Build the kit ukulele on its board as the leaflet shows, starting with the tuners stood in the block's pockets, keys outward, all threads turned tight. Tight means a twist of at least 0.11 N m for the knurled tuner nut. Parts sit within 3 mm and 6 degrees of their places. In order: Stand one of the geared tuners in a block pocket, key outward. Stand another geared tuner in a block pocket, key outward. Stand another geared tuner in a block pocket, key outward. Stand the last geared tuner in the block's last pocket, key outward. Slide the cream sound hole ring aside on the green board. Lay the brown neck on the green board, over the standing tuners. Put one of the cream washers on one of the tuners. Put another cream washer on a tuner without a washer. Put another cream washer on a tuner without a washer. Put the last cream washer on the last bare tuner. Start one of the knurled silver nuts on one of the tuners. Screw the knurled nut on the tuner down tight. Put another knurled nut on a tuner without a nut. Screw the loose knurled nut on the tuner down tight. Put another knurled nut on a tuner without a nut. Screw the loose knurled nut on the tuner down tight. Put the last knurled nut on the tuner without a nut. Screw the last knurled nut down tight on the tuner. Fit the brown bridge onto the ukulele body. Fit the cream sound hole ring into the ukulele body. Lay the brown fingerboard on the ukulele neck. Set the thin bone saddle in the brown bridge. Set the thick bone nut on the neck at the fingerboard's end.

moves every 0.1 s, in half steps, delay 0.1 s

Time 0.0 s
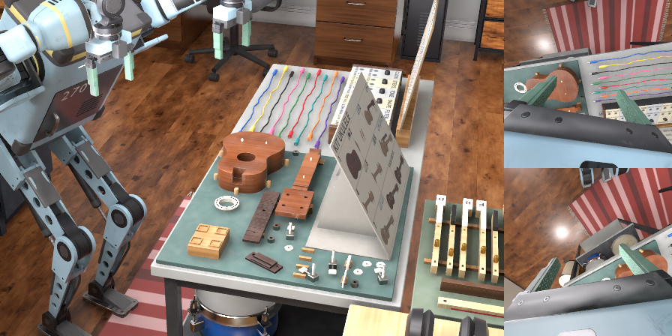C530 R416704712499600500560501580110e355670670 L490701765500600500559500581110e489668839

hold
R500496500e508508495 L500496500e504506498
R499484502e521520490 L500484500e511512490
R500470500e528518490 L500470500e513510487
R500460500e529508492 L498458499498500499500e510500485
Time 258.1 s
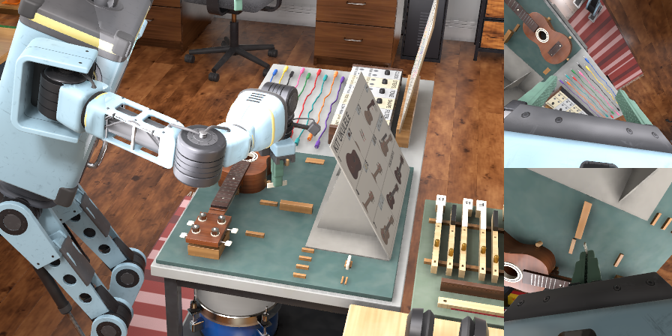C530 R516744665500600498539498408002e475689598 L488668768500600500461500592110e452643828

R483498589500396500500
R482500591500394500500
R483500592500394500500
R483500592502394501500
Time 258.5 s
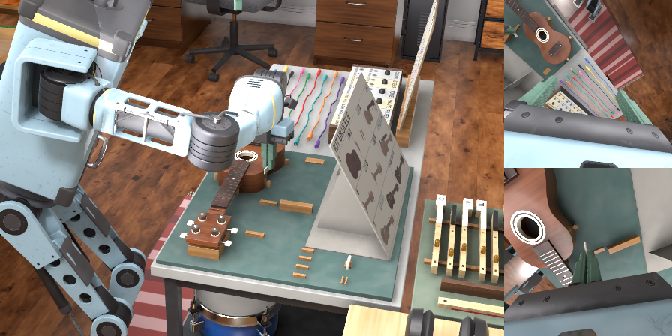C530 R512744685501600499593499464002e482689612 L488668768500600500461500592110e452643828

R483500589502394501500
R483500589500394500500
R483500589500394500500
R483500589500394500500
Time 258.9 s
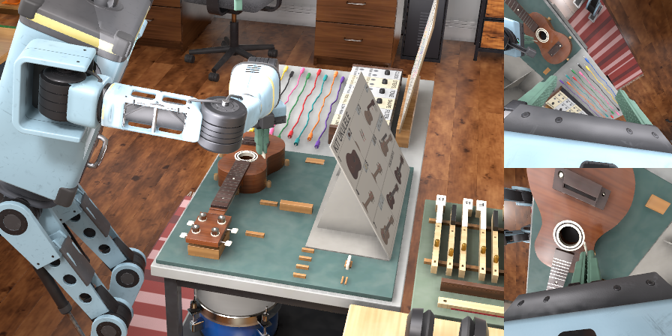C530 R508744704500600499591500542002e485687628 L488668768500600500461500592110e452643828

R484498587500398500500
R486500581500404500500
R489500562500426500500
R492500538500454500500
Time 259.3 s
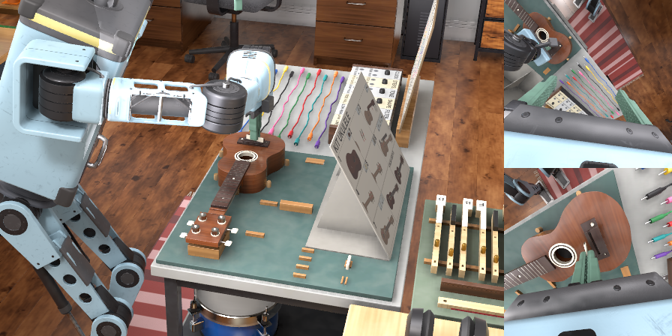C530 R504744722500600499540501592002e486686646 L488668768500600500461500592110e452643828

R496500517500478500500
hold
hold
hold
R500506500
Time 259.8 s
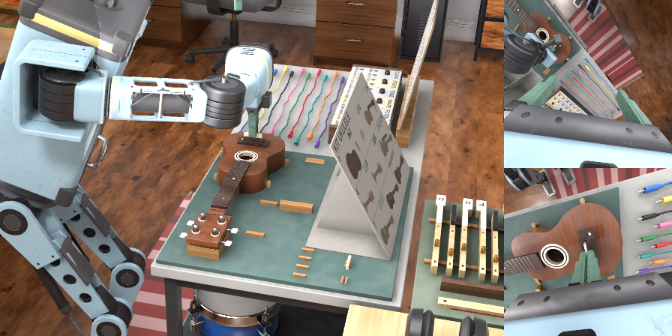C530 R503744726500600499526501597002e485685651 L488668768500600500461500592110e452643828

R500514500
R500514500
R500510500
R500508500
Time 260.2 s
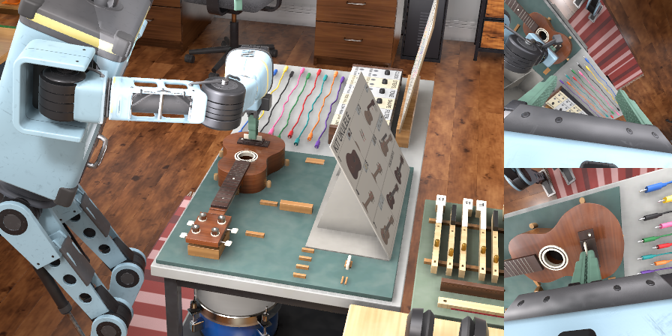C530 R503746726499600499526501597002e485686651 L488668768500600500461500592110e452643828

R500508500
hold
hold
hold
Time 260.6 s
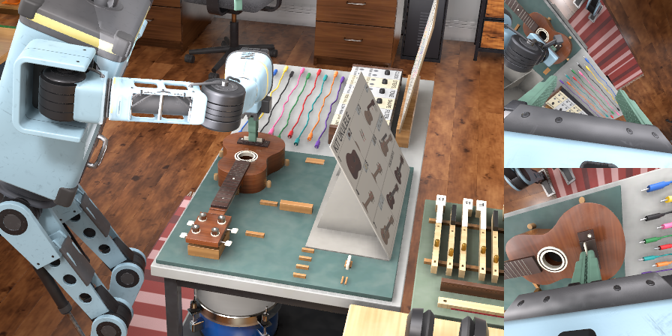C530 R503748726500600499526501597002e485687652 L488668768500600500461500592110e452643828

R501500498
R503500499
R504500500
R503500499
R501502498
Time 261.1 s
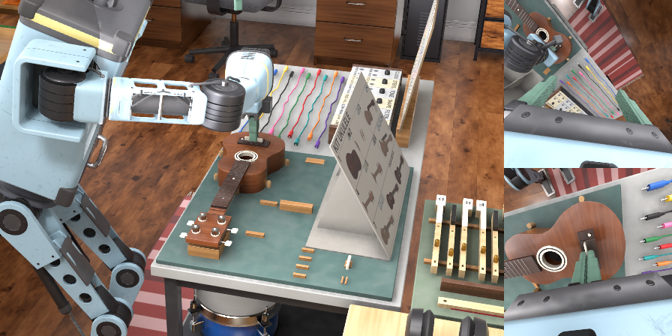C530 R504748725499600499526501597002e485687652 L488668768500600500461500592110e452643828

R501504498
hold
hold
R503502499500500500510
hold
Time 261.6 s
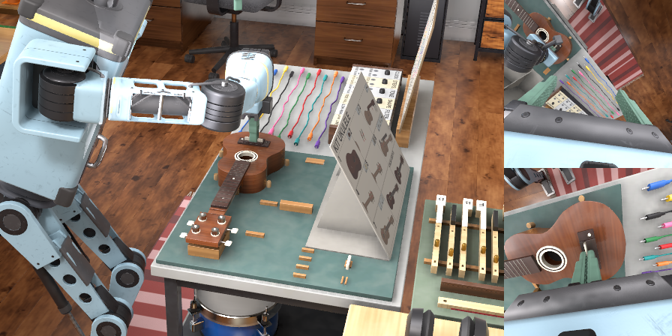C530 R504748725500600499526501597002e485687651 L488668768500600500461500592110e452643828

hold
hold
hold
hold
R501476491502518501500
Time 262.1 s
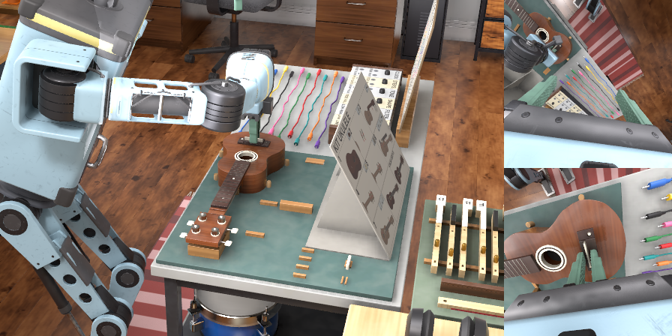C530 R504748725500600499526501597012e485687651 L488668768500600500461500592110e452643828

R502454478502542501500
R510464452502572501500
R515488429503594502500
R521500416503604502500
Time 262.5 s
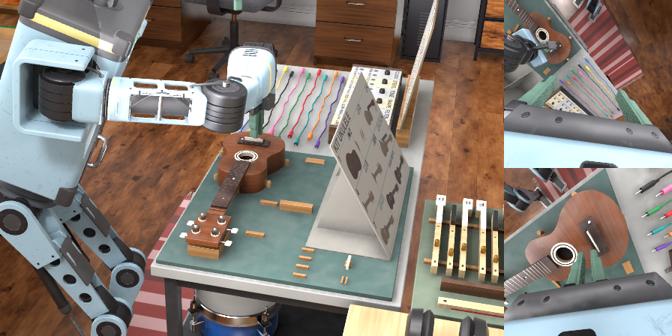C530 R506742718499600501562500579012e486685645 L488668768500600500461500592110e452643828

R521500416503606502500
R518500417505608503500
R518500417504608505500
R518500417504606505500
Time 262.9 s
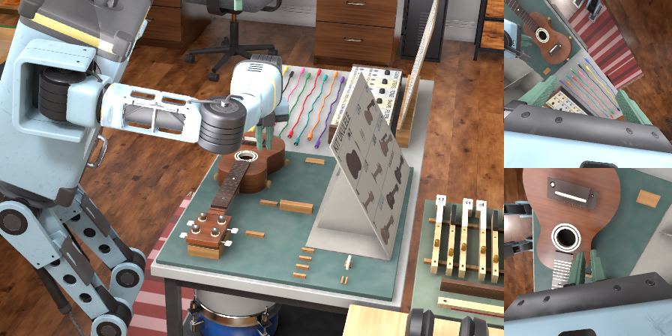C530 R510742700500600504599500511012e485687627 L488668768500600500461500592110e452643828

R518500417504606505500
R519500419504606505500
R520500418505606508500e476502434
R521500416505606508500e473500435
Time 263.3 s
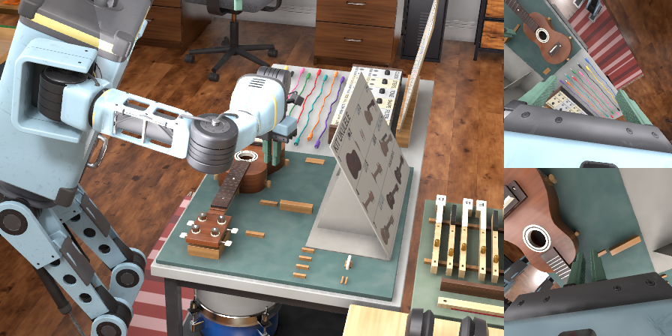C530 R515742682501600507577504436012e481689611 L488668768500600500461500592110e452643828

R518500417505606508500
R518500417503606509500
R518500417503606509500
R518502417505606510500
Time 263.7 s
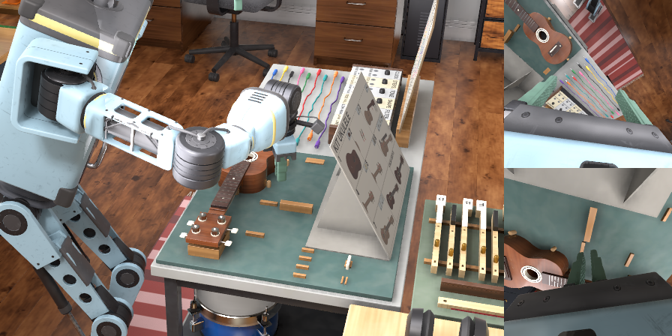C530 R519742664501600509508509401012e475690597 L488668768500600500461500592110e452644828

R519500415505606510500
R519500415505606510500
R520500418505606510500e470494462
R519502419505604510500
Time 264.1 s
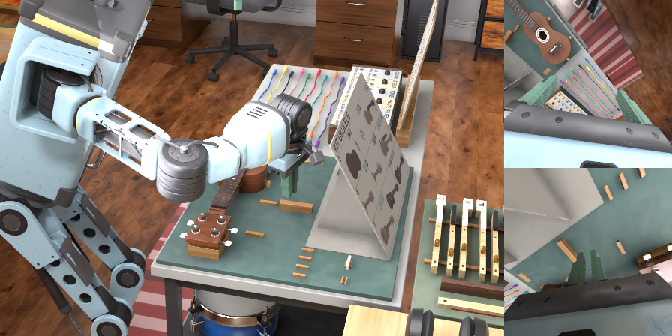C530 R524742645502599511434510426012e468691587 L488668768500600500461500592110e452644828

R518500417504606512500
R519500415506606513500
R518500417506600513500
R518500417505576510500
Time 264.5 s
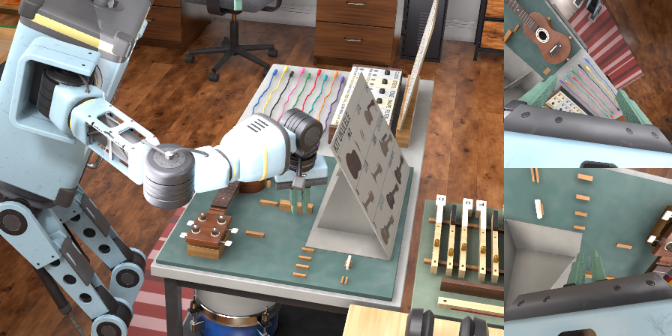C530 R528742627503599513400503496012e462690580 L488668768500600500461500592110e452644828

R522502419503546507500
R531510422501522503500
R544520433
R556532458
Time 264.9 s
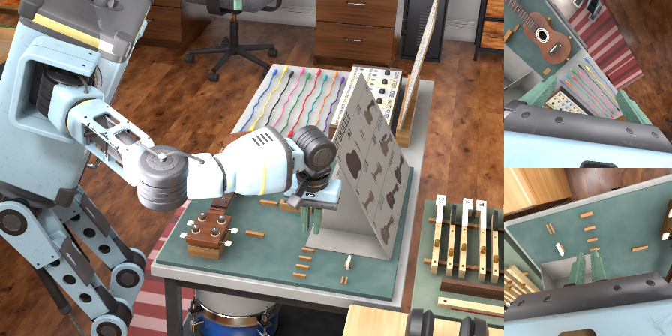C530 R534743610502599514404499527012e459690577 L488668768500600500461500592110e452644828

R565542480
R567548500
R563546510
R547534512
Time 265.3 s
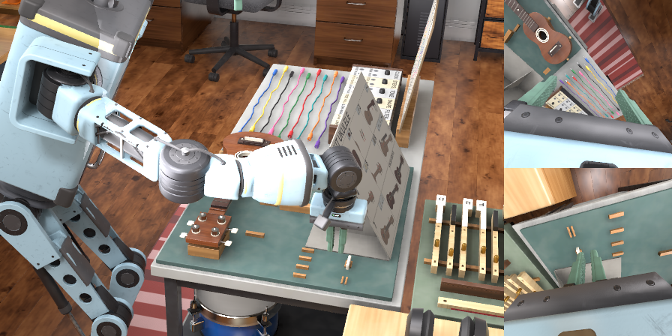C530 R548752607502599514404498526012e468692588 L488668768500600500461500592110e452644828

R531520511
R516508505
R505502503498500499500
R500500500
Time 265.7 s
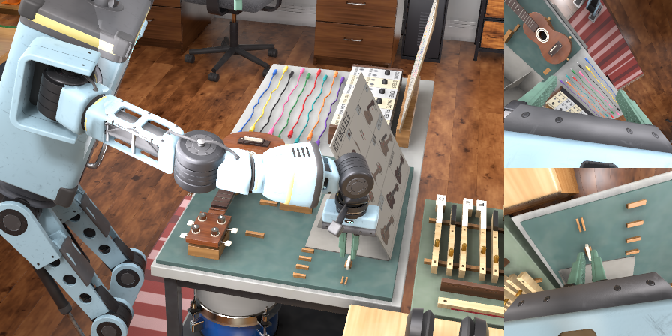C530 R553756608502599514403499526012e475693599 L488668768500600500461500592110e452644828

hold
R500502500500500500506
hold
hold
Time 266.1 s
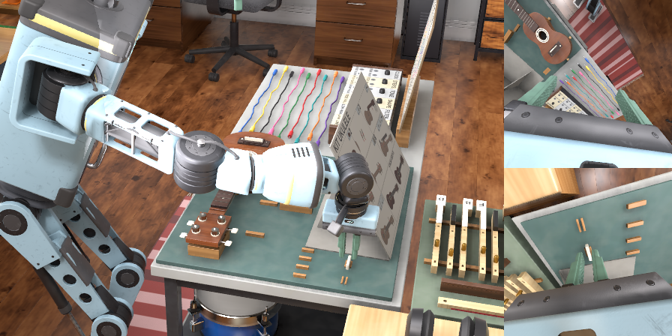C530 R553756608503599514404499526018e475693599 L488668768500600500461500592110e452644828

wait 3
R502502501
R503516509
R505532515
R505532515
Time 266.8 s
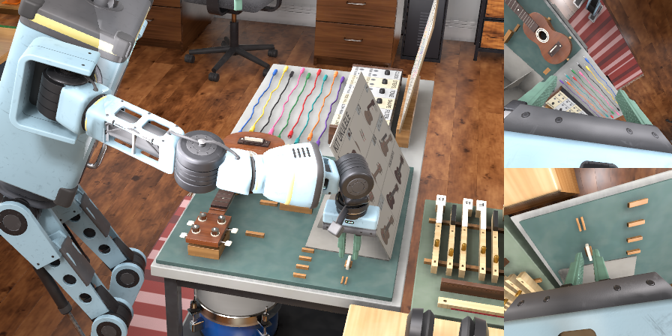C530 R553758609503599514404499526018e476694600 L488668768500600500461500592110e452644828

R503520509
R502508504
hold
R500500500
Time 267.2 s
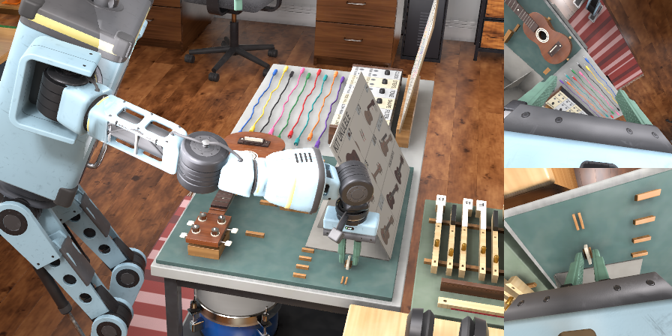C530 R554763611503599514404499526018e477696603 L488668768500600500461500592110e452644828

hold
R500500500500500500482
hold
hold
hold
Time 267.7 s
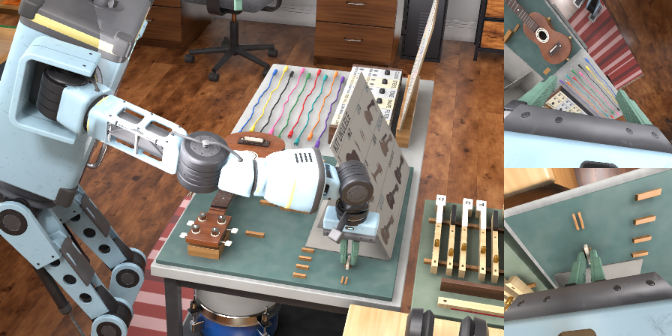C530 R554763611503599514404499526006e477696603 L488668768500600500461500592110e452644828

hold
hold
R499490497
R497480493
R496472488
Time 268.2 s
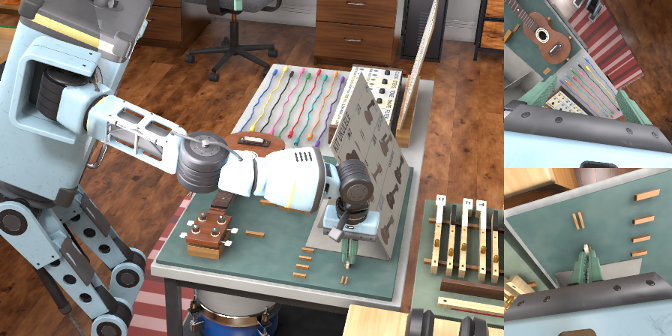C530 R554761611503599513404499526005e477695603 L488668768500600500461500592110e452644828

R494466484
R494456487
R494448494
R489448498
